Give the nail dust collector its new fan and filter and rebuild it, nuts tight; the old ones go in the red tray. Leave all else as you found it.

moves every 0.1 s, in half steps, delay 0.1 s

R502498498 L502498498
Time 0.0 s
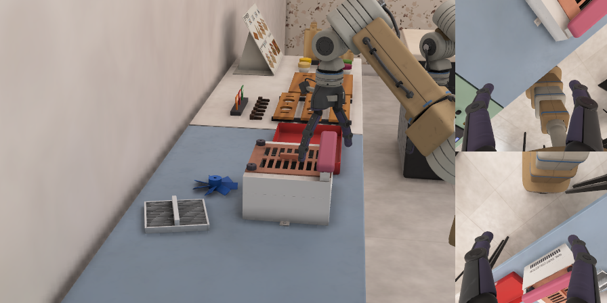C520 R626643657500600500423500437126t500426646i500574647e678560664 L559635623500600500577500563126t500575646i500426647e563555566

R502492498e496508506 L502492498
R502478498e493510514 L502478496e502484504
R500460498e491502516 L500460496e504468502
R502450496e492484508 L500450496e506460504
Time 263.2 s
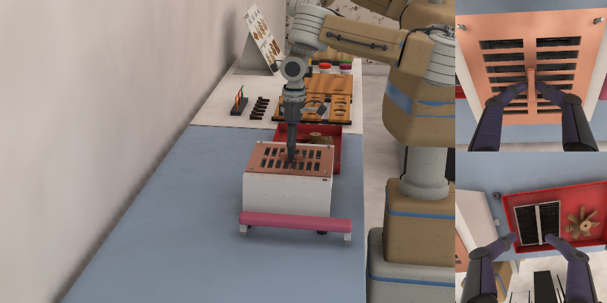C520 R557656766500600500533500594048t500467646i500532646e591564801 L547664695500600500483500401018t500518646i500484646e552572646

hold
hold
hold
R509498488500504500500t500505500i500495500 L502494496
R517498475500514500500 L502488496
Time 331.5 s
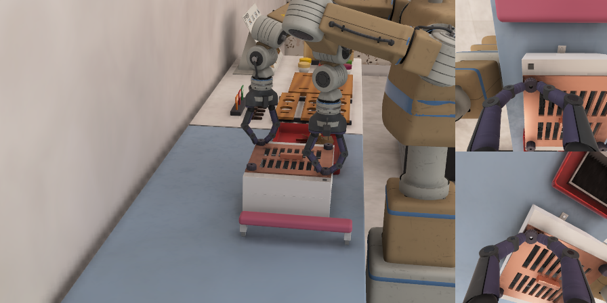C520 R528664722500600500600500504017t500483645i500516646e567575754 L566664668500600500406500534016t500516645i500484645e548561629

R504498500500610500500e500502494 L502496500500610500500
R504496500500612500500e500504496 L502496500500610500500
R504496500500612500500e500504496 L502496500500612500500
R504496500500610500500e500502494 L502496500500610500500
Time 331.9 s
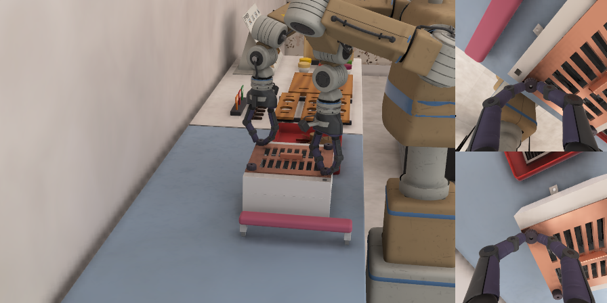C520 R528664722500600500563500422017t500483645i500516646e567575754 L566664668500600500472500596016t500516645i500484645e549559630

R504496500500612500500e500502494 L502496500500612500500
R502496500500612500500t500523489i500465481e500502492 L502496500502612502500
R502496500500612500500e500500492 L502496500502612500500
R504496500500610500500e500502496 L502496500500610500500
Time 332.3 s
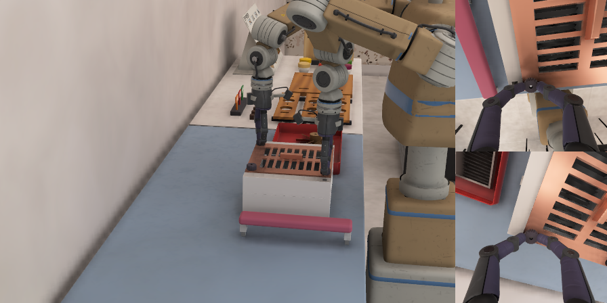C520 R528664722500600500493500400017t500483645i500516646e567574754 L566664668500600500544500590016t500516645i500484645e551556632

R504496500500610500500e500506496 L500496500500610500500
R502496500500612500500e500502492 L502496500500612500500
R502496500500612500500e500500492 L502496500500612500500
R504496500500610500500e500502496 L502496500502610500500
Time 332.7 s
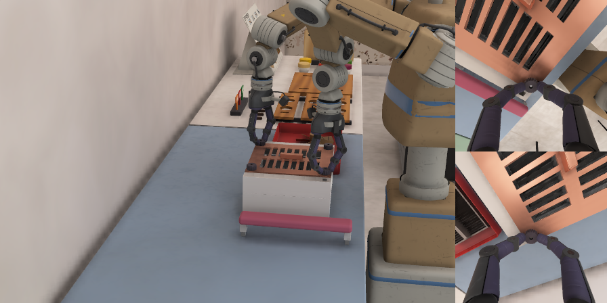C520 R528664722500600500421500438017t500483645i500516646e567575753 L566664667500600500596500527016t500517645i500484645e553553633

R504498500500596500500t500512495i500481492e500498496 L502496500502596500500t500484493i500522490
R504496500500578500500t500500499i500499500 L502496500500578500500t500499500i500501500
Rt500498500i500502500 Lt500502500i500498500
R504498500500490500500t500496500i500504500 L502496500500488500500t500504500i500496500
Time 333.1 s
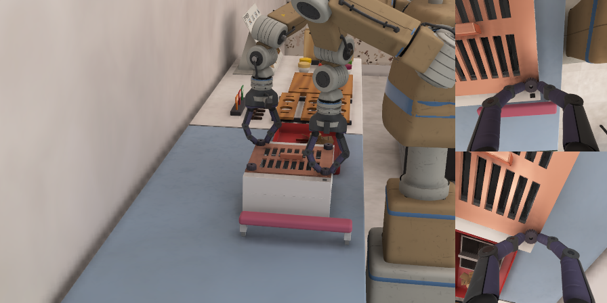C520 R528664722500600500401500488020t500481645i500518647e567575754 L566664667500600500596500473020t500519646i500482646e554552634

R502498500500446500500t500496500i500503500 L502496500500442500500
R502498500500414500500t500497500i500503500 L502498500500410500500
R504496498500396500500i500503500 L502498500500394500500t500502500i500498500
R504496498500390502500t500499500 L502498498500390500500i500498501e492510494
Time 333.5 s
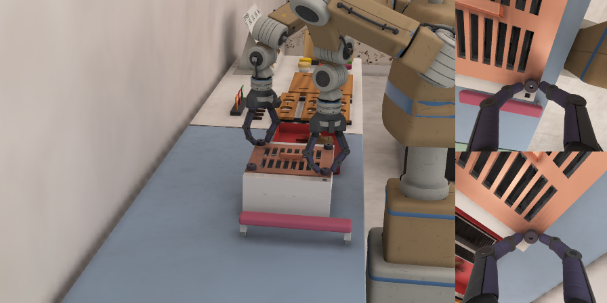C520 R528664722500600500423500436027t500478645i500522646e567572753 L566664668500600500595500531026t500521645i500479646e552554632

R504498500500388502500 L502498498500388500500t500502501i500498501
R504496500500388500500i500501500 L502498500500388500500
R502496500500388500500t500499500 L504498500500390500500i500499500
R502498500500390500500t500499501e501496488 L502498498500390500500t500501500
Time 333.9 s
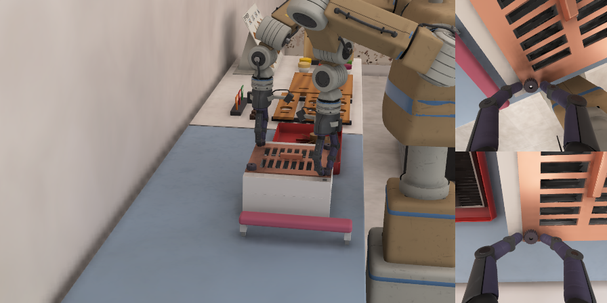C520 R528664722500600500497500400030t500477645i500523646e568567751 L566664668500600500539500592029t500523646i500477647e550557631

R502498500500392500500e500500494 L504498498500390500500
R504496500500390500500e500502500 L504498500498390500500
R504496500500390500500e498506496 L502496500498390500500
R504498500500390500500e498506494 L502496500500390500500
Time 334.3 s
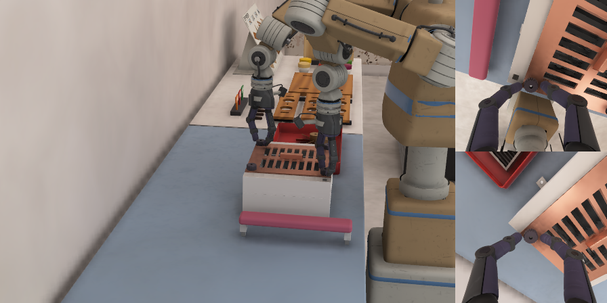C520 R528664722500600500571500430031t500476646i500523646e568567751 L566664667500600500459500591031t500524646i500477646e549559630

R502498500500388500500e500500496 L502498500500388502500
R502498500500388502500e500502500 L502498500500388502500
R502496500500390502500e498506496 L502498500500390500500
R504498500500390500500 L502498500500390500500
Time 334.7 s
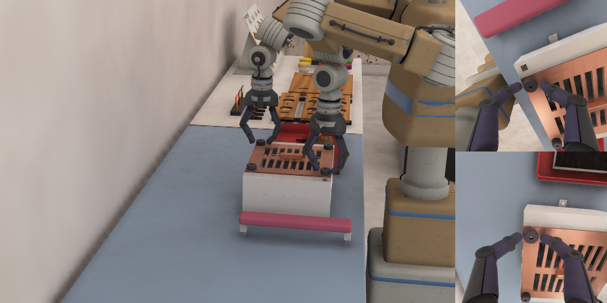C520 R528664722500600500600500507031t500476646i500523646e568567751 L566664668500600500405500530031t500524646i500477646e548562628

R504498500500388500500e500502494 L502498500500388500500e496510496
R504496500500390500500e498510498 L504498498500390500500
R504496500500390500500e498510498 L504496500500390500500
R502498500500390500500 L502498500500390500500
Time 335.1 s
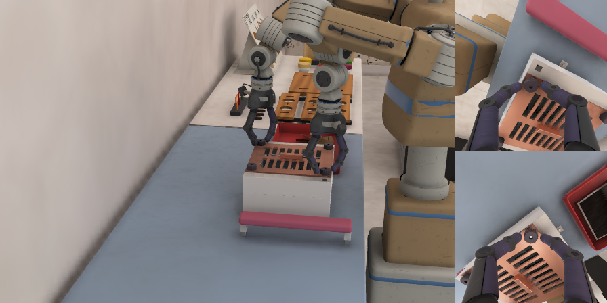C520 R528664722500600500561500579031t500476646i500523646e568567751 L566664668500600500414500449031t500524646i500477646e547564628

R502498500500390500500e500500496 L502498498500390500500
R502496500500390500500e498508498 L502498498500390500500
R504498500500390500500e498508498 L502498500500390500500
R504498500500390500500 L502498500500390500500
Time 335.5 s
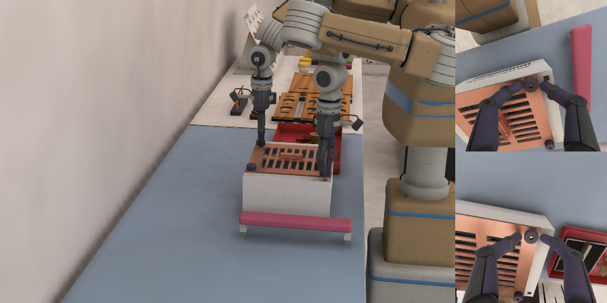C520 R528664722500600500483500598031t500476646i500523646e568567750 L566664667500600500480500402031t500524646i500477646e546567626

R502496500500388500500t500506500i500495500 L502498500500388500500t500495500i500504500
R502496500498390500500 L502498500500390500500e496508494
R504498500498416500500t500506500 L504496500500414500500t500495500i500504500
R504496500500458502500t500504500i500495500 L502496500500458502500t500495500i500504500
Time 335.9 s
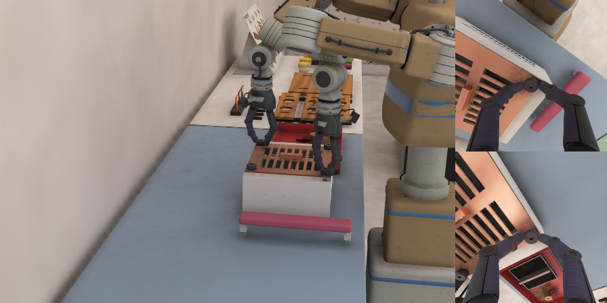C520 R528664722500600500419500559022t500481647i500519647e569563748 L566664667500600500554500416023t500520646i500480646e546569626

Rt500514494i500481492 L502498500500490500500t500499500i500501500
R502498500t500526486i500463479 Lt500485494i500522491
Rt500530483i500458473 Lt500471484i500540476
Rt500526486i500463478 Lt500466479i500546468
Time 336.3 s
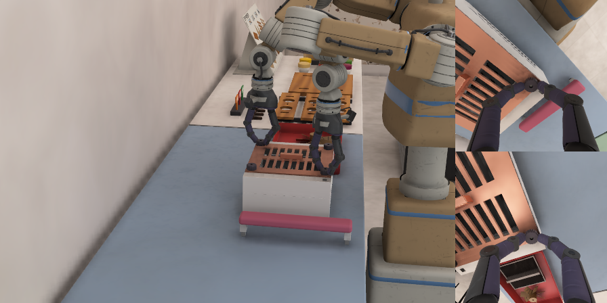C520 R528664722500600500417500555017t500484645i500518646e569563748 L566664667501600500558500418018t500517646i500483646e545570626

R502496502500508500500t500528485i500460476 L504496500500508502500t500469482i500542472
R504496502500544500500t500530483i500458473 L504496502500544502500t500473486i500537478
R504496502500584500500t500528485i500460476 L504496502500584500500t500473486i500539477
R504496502500602500500t500522489i500467482 L504496502500604500500t500469482i500544470
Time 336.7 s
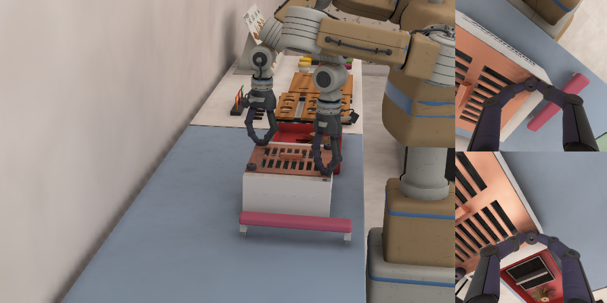C520 R528664722500600500447500585017t500484645i500517646e569565749 L566664667500600500519500402016t500516645i500483645e546569626

R504496502500608500500t500516493i500475489 L504496502500608500500t500466479i500548465e502486500
R504496502500608500500t500518492i500472487 L506496502500608500500
R504496502500608500500t500522489i500467483 L506496500500608500500i500547466
R504496500500608500500t500526487i500463479 L506496500498608500500
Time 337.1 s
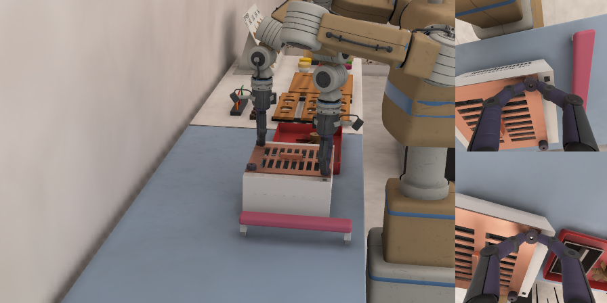C520 R528664722500600500515500599017t500483646i500517646e568570752 L566664668500600501451500413016t500516645i500484645e546567627

R504496500500606500500t500529485i500460476 L506496498498608500500e504484504
R504496500500604500500t500531482i500457472 L504496498500606500500
R504496500502606500500t500531483i500458473 L504496498500608500500
R504496500502608500500t500530483i500459474e498512494 L504496496498608500500t500467480i500546467
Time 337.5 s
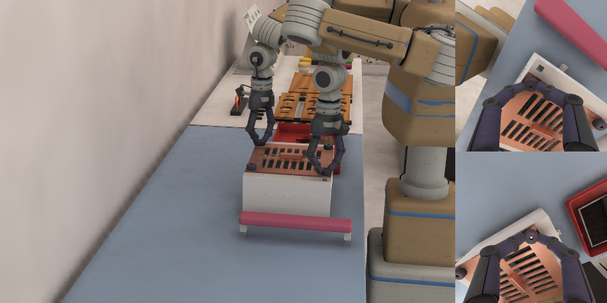C520 R528664722500600500581500559016t500484645i500517646e567574753 L566664668500600501403500475016t500516645i500484645e547564628

R504496500500608500500e500502494 L504496496498608500500
R504496500500606500500t500529484i500460475 L502496496500606500500
R504496500500608500500e500504496 L502496496500608500500e506486504
R504496498500608500500e500496494 L502496496500608502500
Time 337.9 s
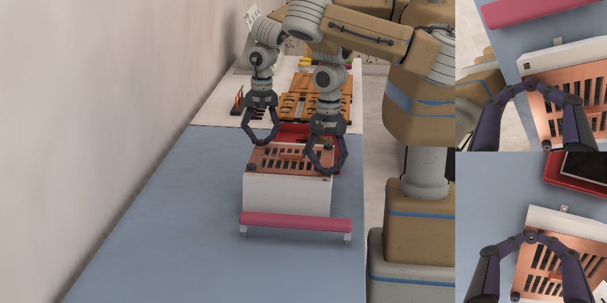C520 R528664722500600500598500481017t500484645i500517646e567575754 L566664668501600500416501554016t500516645i500484645e548562629

R504496498500606500500 L500496496500606502500
R504496498500606500500e500504494 L500496496500606500500
R504496498500606500500e500496494 L498496498500606500500
R504496498500608500500e500498494 L498496498500608502500
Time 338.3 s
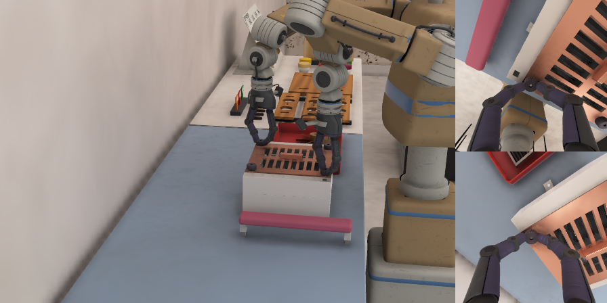C520 R528664722500600500554500416017t500484645i500517646e567575754 L566664668501600500480500598016t500516645i500483645e549559630

R504496498500606500500e500500492 L498496498500606502500
R502496498500606500500 L498496500502606500500
R502496498500598500500e498506498 L498496500502598500500
R502496498500562500500 L498496500500562502500
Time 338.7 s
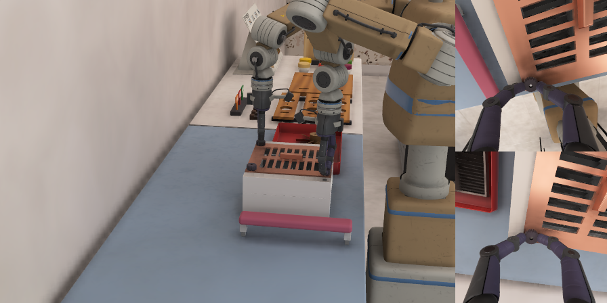C520 R528664722500600500480500402016t500484645i500517645e567575753 L566664668500600500554500584016t500516645i500484645e550557631

Lt500469482i500544470
L500496500500504500500t500468482i500545469
Lt500467481i500546467
hold
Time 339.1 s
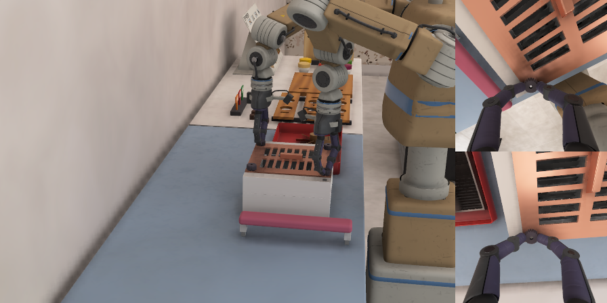C520 R528664722500600500471500404016t500484645i500517645e567575753 L566664668500600499563500578016t500516645i500484645e551556632

L502496500502506500500
L502496498502528500500e502490498
L502496498500548500500
Rt500528485i500461476 L502496500500536500500
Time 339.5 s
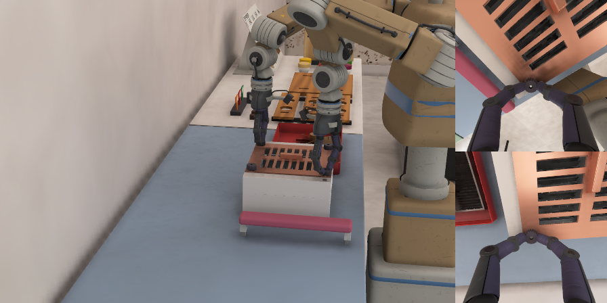C520 R528664722500600500471500404016t500484645i500517645e567575753 L566664668500600500576500565016t500516645i500484645e551555632

L502496500500514500500
hold
hold
L502496498500528500500
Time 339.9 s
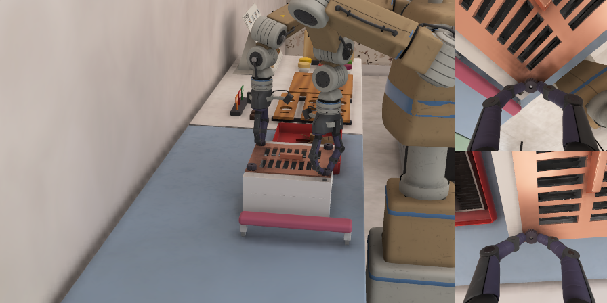C520 R528664722500600500471500404016t500484645i500516645e567575753 L566664668500600500579500561016t500516645i500484645e552555632

L502496498500552500500
L502496498500538500500
L502496498500514500500
hold
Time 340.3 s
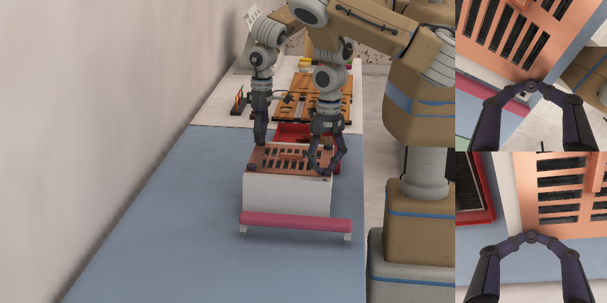C520 R528664722500600500471500404016t500484645i500516645e567575753 L566664668500600500591500540016t500516645i500484645e552554633

hold
Rt500515494i500478491 Lt500482492i500526487
Rt500499500i500499500 Lt500499500i500501500
Rt500498500i500502500 Lt500502500i500498500
R504496500500502500500t500496500i500504500 Lt500504500i500496500
Rt500495500i500506500 Lt500504500i500496500
Rt500494500i500506500 Lt500503500
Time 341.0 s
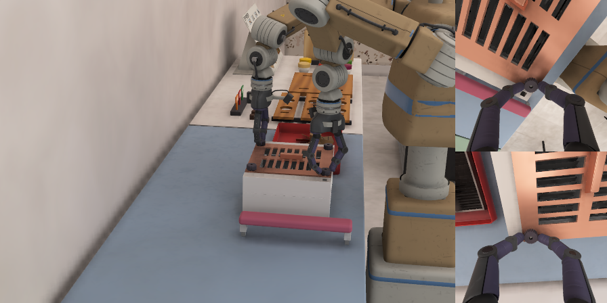C520 R528664722500600500470500405025t500479646i500520646e567575753 L566664668500600500592500540024t500521645i500480646e552554633

Rt500496500
Lt500502500i500498500
Ri500501501 Lt500502500
Li500498501
Lt500502501
hold
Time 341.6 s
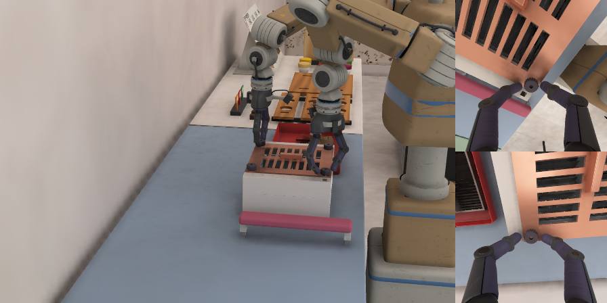C520 R528664722500600500470500405033t500475646i500525647e567575753 L566664668500600500592500539033t500525646i500476647e552554633

hold
hold
hold
R504498498
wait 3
R502494500 L502494500
R502488500 L502488500
R504478500e502478496 L502478500
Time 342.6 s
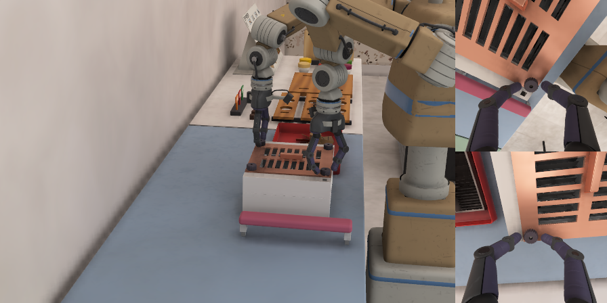C520 R528663722500600500470500405033t500475646i500525647e567575753 L566663668500600500592500539033t500525646i500476647e552553632

R504470502500494500500t500494500i500506500e504468498 L500470496500498500500t500505500i500495500
R503462512500462500500t500482500i500517500e506466504 L485468473500484500500t500510500i500489500
R505458524500428500500t500477500i500523500e509458514 L468470450500466500500
R505464530500406500500 L457480434500452500500
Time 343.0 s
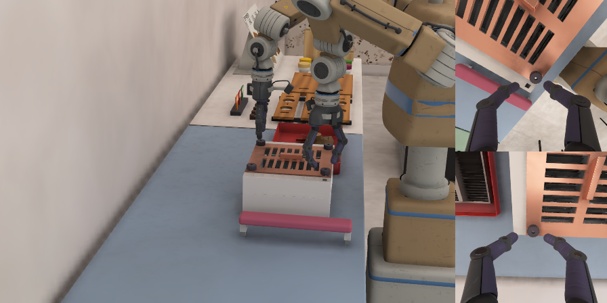C520 R528656725500600500498500400061t500460646i500537647e569566755 L562657662500600500586500551049t500533646i500468647e552549624

R505472530500398500500t500491500 L452494426500442500500
R502474532500394500500i500504499 L450508423500438500500
R502474534500394500500 L452522426500438502500e484542417
R504476536500392500500 L457540432498436502500e478570421
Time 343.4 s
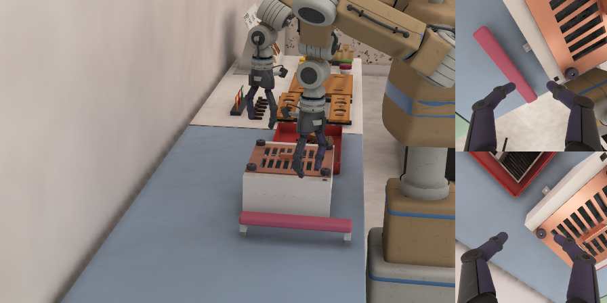C520 R528650732500600500570500429080t500451646i500548647e572558760 L551659646500600501555499584053t500535646i500465647e550552604

R506478534500394500500e509484516 L465556444498438500500e479582435
R504476536500394500500e507492520 L476564463500450500500e484580461
R504476536500392500500e507494520 L487562481500466502500e487574479
R504478538500392500500e507494518 L496546494498482502500e490558494
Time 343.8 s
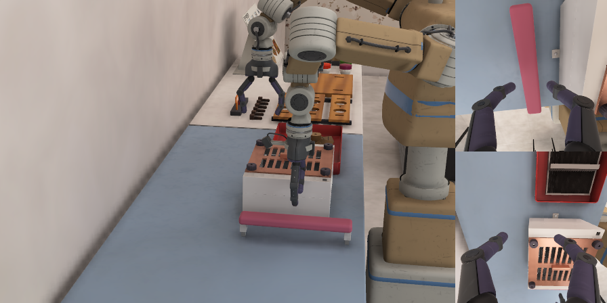C520 R528646739500600500600500501080t500451646i500548646e574554765 L545672637501600501520499598054t500535646i500465647e546569594

R506478536500392500500e507496518 L502528498e494538498
R506478534502400500500e505498516 L502510502500500502500
R504480532500410500500e505496512
R503482528500438500500e506496510 L504498500
